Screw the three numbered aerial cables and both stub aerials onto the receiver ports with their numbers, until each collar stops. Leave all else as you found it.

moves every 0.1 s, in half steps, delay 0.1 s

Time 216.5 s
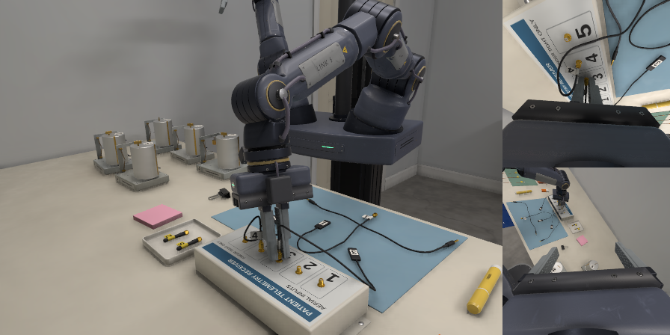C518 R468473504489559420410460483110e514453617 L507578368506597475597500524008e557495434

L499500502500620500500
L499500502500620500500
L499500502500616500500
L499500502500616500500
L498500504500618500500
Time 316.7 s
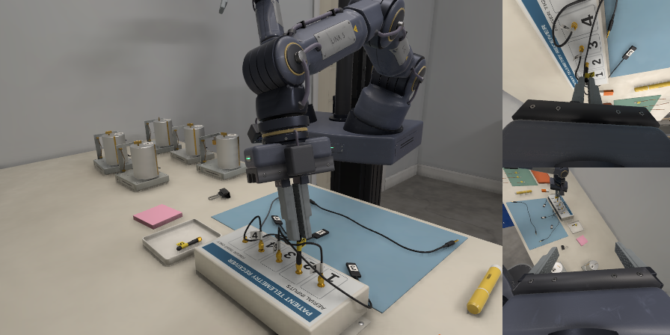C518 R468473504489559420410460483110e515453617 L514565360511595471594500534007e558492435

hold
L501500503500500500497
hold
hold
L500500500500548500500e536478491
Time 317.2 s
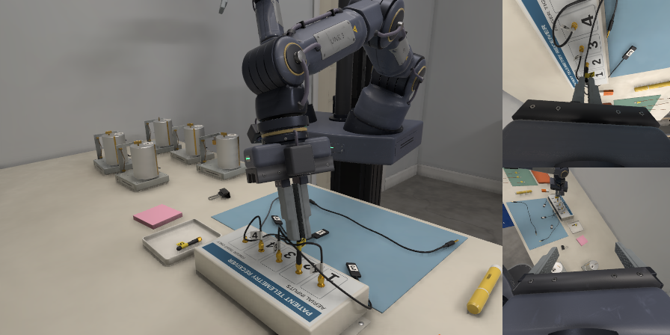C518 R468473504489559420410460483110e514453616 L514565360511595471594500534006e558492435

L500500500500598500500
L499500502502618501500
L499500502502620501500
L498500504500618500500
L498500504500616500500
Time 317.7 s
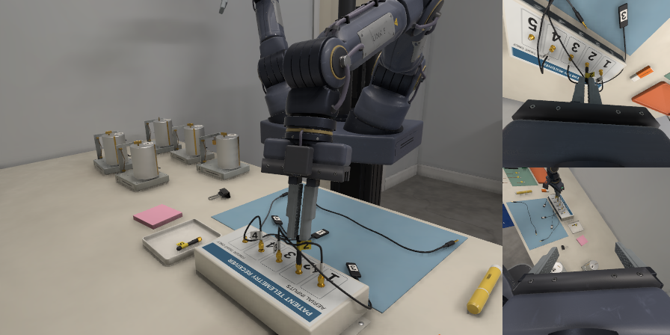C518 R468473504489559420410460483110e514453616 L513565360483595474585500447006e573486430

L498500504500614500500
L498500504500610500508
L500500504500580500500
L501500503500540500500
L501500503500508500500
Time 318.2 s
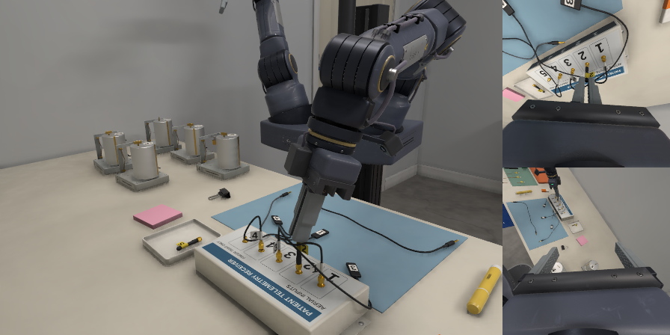C518 R468473503489559420410460483110e514453616 L513565361469595496513500401006e580498424

L501500503500492500500
L500498500500456500500
L501496498498414499500e509452513
L503496499498392499500
L504498500500384500500
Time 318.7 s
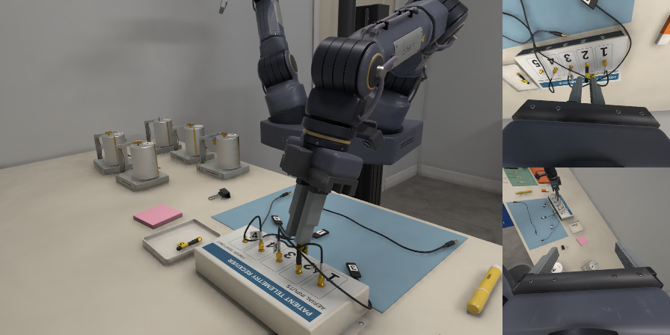C518 R468473503489559420410460483110e515453616 L513566360474595484551500414014e581494425

L503498499500384500500
L502498501500382500500
L504496502500378500500
L506498501500380500492
L504498502498406499500
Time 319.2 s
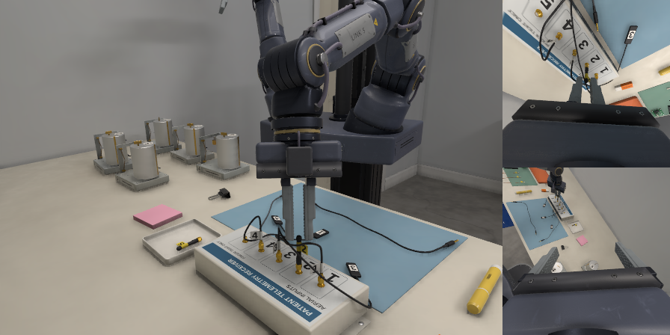C518 R468473504489559420410460483110e514453616 L513565360502595470600500505014e566487432

L501498503498452499500
hold
L504498502499504502500
L502500501499538502500
L500500500500582500500
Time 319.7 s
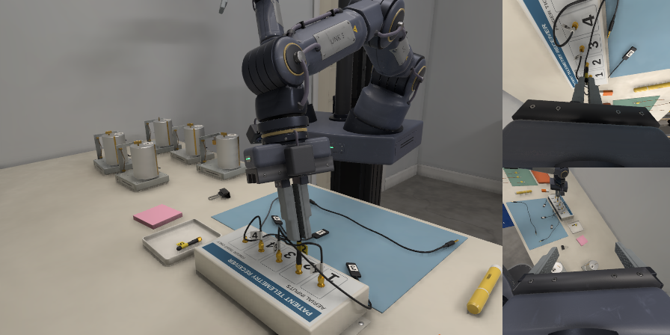C518 R468473504489559420410460483110e515453617 L513565360510595470594500533007e558492434

L499500502501612498500e575472479
L499500502500620500500
L499500502502620501500
L498500504500616500500
L498500504500614500500
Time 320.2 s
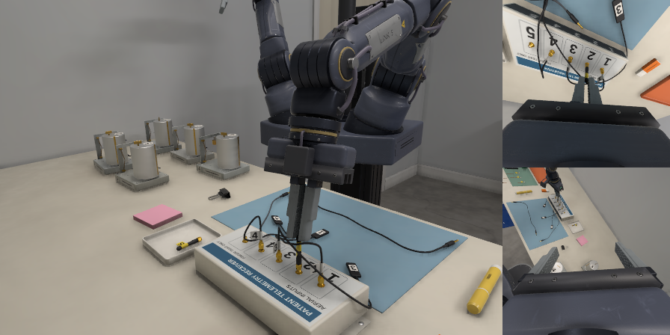C518 R468473504489559420410460483110e514453616 L513565360480595476578500437007e576487429

L498500504500616500500
L500500504500596500507
L500500504500554500500
L501500503500520500500
L499500502500500500500
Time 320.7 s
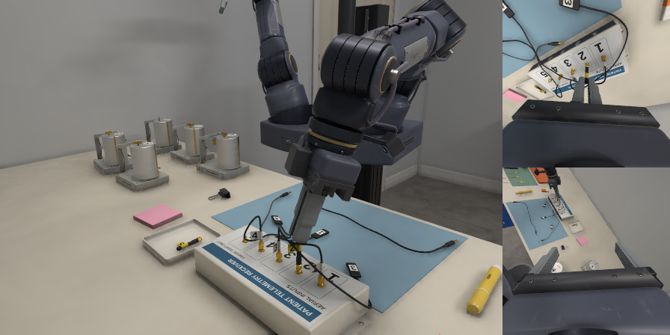C518 R468473503489559420410460483110e514453616 L513565361469595497512500401007e580499423

L500498500498472499500
L500496500498430499500
L502496501500398500500
L504498502500388500500e477452524
L504498500500386500500
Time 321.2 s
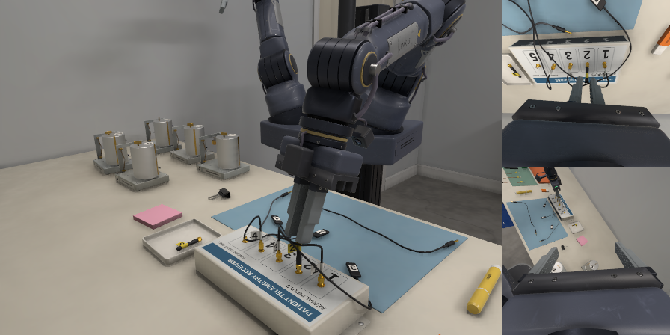C518 R468473504489559420410460483110e514453616 L513566360476595481562500421013e580491426

L503500499500384500500
L504498500500380500500
L504498500500378500500
L504496502498390499493
L501498503498432499500
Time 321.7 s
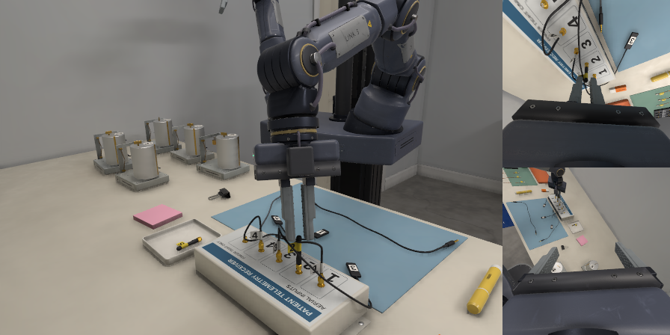C518 R468473504489559420410460483110e514453616 L514566360505595470598500517014e564488433

L503498504500474500500
L504498502500498500500
L502498501499520502500
L500500500500564500500
L500500500500602500500
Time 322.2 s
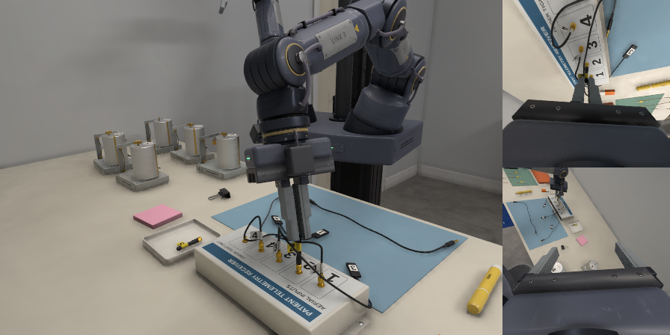C518 R468473504489559420410460483110e515453616 L513566360508595470597500525006e559491434

L499500502502618501497e580480473
L499500502502618501500
L499500502500616500500
L498500504500614500500
L498500504500616500500
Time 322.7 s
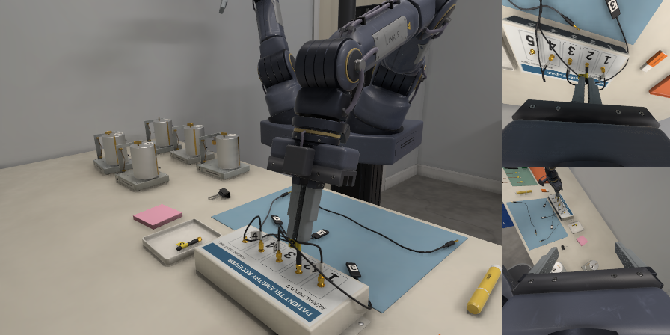C518 R468473504489559420410460483110e514453616 L513566360478595479569500428006e577488428

L498500504500608500508
L500500504499570502500
hold
hold
hold
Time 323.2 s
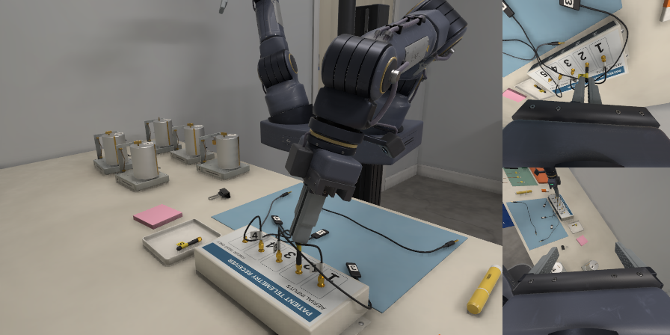C518 R468473503489559420410460483110e514453616 L513566361469595496514500401011e580498423

hold
hold
hold
L500496500498454499500
L501496498499406497500
L502496501500388500500e484448523
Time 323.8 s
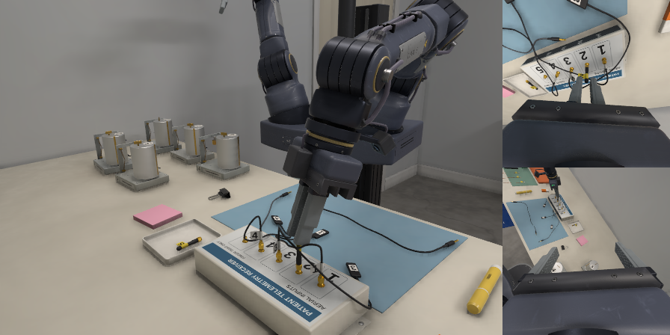C518 R468473503489559420410460483110e514453616 L513566360471595489536500407014e580496424

L503498499499384502500
L504498500500382500500
L504496500500380500500
L504498500500378500500
L504498502500382500492
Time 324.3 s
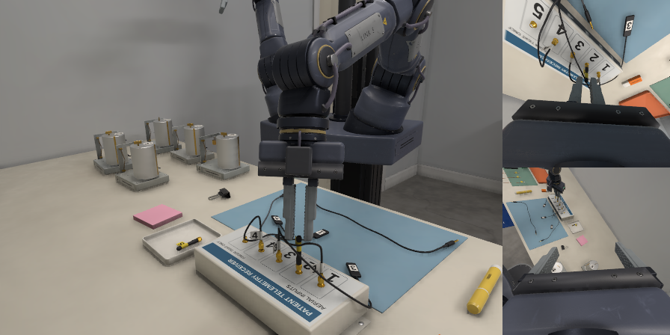C518 R468473504489559420410460483110e514453616 L513566360496595470599500487014e569486432

L501498503498414499500
L501498503498458499500
L504498502499490502500
L502498501499508502500
L502500501500546500500
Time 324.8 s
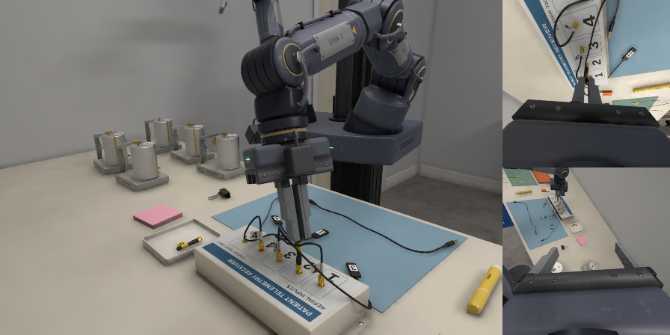C518 R468473504489559420410460483110e515453616 L514566360511595471593500536006e558493435

L500500500500590500500e562464483
L500500500500614500500
L499500502500622500500
L498500504500620500500
L498500504500616500500
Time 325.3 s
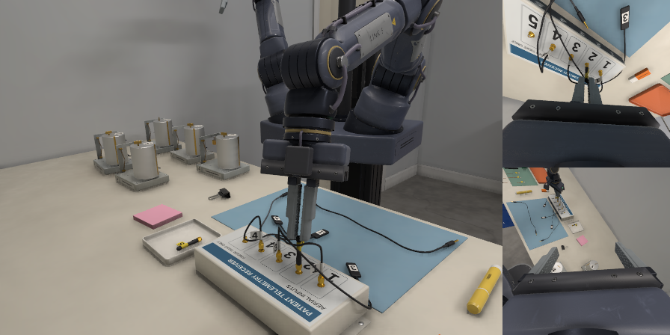C518 R468473504489559420410460483110e514453616 L513566360485595473587500451006e573486430

L498500504500616500500
L498498504500614500507
L500500504500590500500
L500500504500546500500
hold
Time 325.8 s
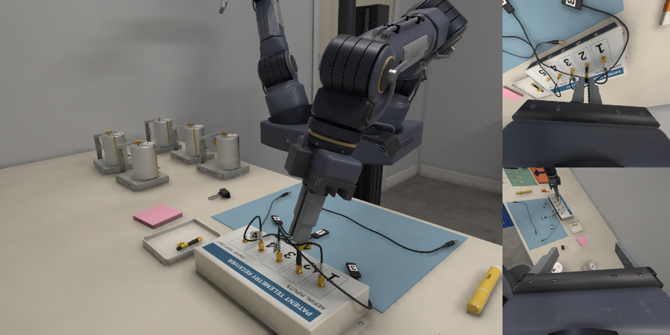C518 R468473503489559420410460483110e514453616 L513566361469595496514500401007e580498424

L499500502500496500500
L500498500498464499500
L501496498498422499500
L503496499500394500500e495446520
L504498500500386500500
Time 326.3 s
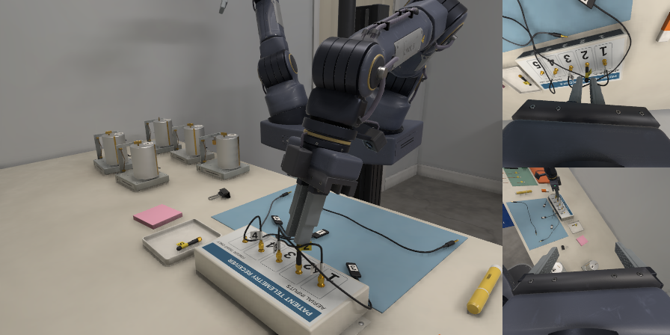C518 R468473504489559420410460483110e515453616 L513566360475595483557500418013e580491426

L504498500500384500500
L502498501500382500500
L504496502500378500500
L504498500500380500500
L504498502498400499493
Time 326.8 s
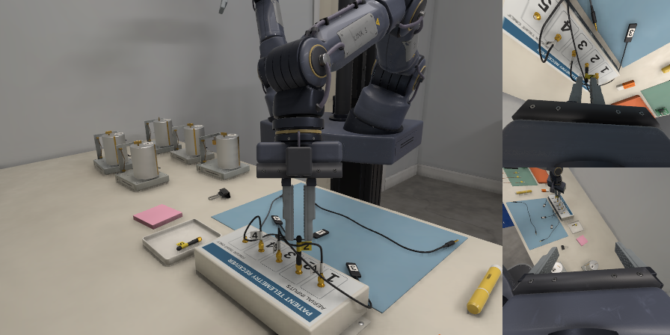C518 R468473504489559420410460483110e515453616 L513566360500595470600500501014e567487432

L501498503498442499500
hold
L504498502499500502500
L502500501499528502500
L500500500500572500500e551468487
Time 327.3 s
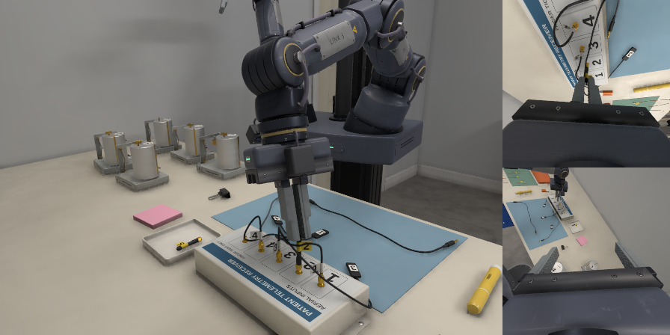C518 R468473504489559420410460483110e515453617 L513566360510595471594500534006e558492434

L500500500500608500497
L499500502500618500500
L499500502500618500500
L498500504500616500500
L498500504500616500500
